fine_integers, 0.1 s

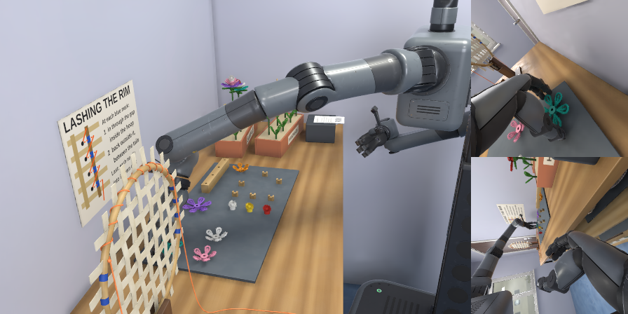R 217 -57 941, -34 83 44, 64 55 -53, 50, tips 17 13 124, 27 79 125, 6 80 125, -16 80 121. L 552 672 886, 0 0 -100, 18 -98 0, 76, tips 17 1 124, 28 -92 124, 6 -92 124, -13 -41 63. Base. Camera -25 1328 1491, 45 -79 -41, -88 -47 -5
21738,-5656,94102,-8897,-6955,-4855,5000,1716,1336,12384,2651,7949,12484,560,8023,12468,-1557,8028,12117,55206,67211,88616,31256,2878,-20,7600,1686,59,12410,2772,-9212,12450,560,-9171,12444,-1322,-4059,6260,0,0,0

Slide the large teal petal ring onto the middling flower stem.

21742,-5677,94099,-8893,-6959,-4858,5028,1722,1280,12382,2656,7904,12484,560,8066,12468,-1589,7984,12113,55210,67206,88602,31253,2877,-21,6082,1773,-483,12462,2773,-8929,12559,560,-8878,12439,-1322,-4059,5960,4,0,0
